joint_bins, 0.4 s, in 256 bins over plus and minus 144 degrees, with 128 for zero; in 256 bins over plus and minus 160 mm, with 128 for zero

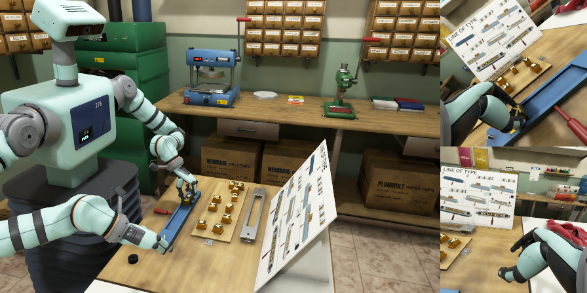R joints 7 70 -20 131 50 -54 104, 423 -246 101, 20 59 -78, 95 -31 0, 22, tips 13 15 104, 13 63 105, 6 36 62. L joints 34 33 -54 128 47 -112 113, 376 55 36, 1 -17 -98, -100 -1 -1, 10, tips 12 -24 104, 13 -55 105, 5 -38 52. Torso joints 293. Base. Camera 705 -784 631, -23 89 -40, 97 25 1

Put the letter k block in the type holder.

128 128 128 128 128 128 128 71 128 128 128 128 128 128 128 128 128 128 128 128 128 127 129 128 0 128 128 128 128 128 128 128 128 128 128 128 128 128
